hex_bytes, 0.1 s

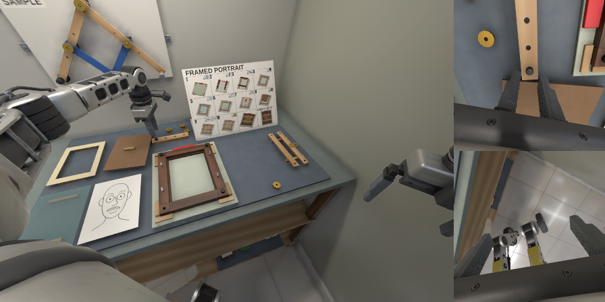R 346 303 147, 0 100 0, 83 0 -56, 110. L -297 400 537, 0 100 0, 4 0 -100, 25. Base. Head 21 44. Camera 477, 0 70 72, 100 0 0

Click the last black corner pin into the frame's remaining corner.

8008008008008008000007FA7FF80B800800800C50800800800800800
